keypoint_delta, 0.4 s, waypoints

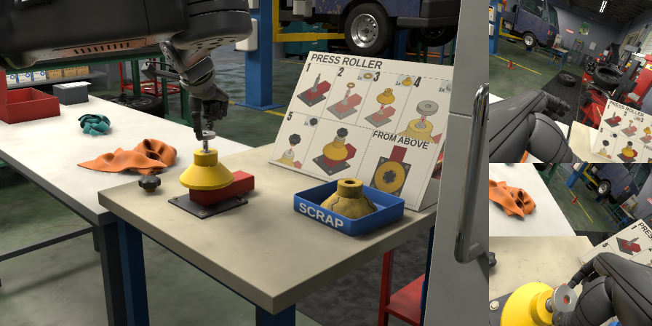R -83 274 996, 0 100 0, 32 0 95, 22, tips 13 15 104, 12 62 105, 5 38 53, -8 36 47, -18 35 43. L -313 54 1191, 84 47 -28, -33 3 -94, 81, tips 13 10 103, 18 -89 104, 3 -89 105, -11 -90 102, -24 -88 86. Base. Camera 427, 0 32 95, 100 1 0

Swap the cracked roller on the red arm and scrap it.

R498502501505500515495500487t501513497i501488497m500500500r500499500l500500500 L500500500500500500500500500 B500500500
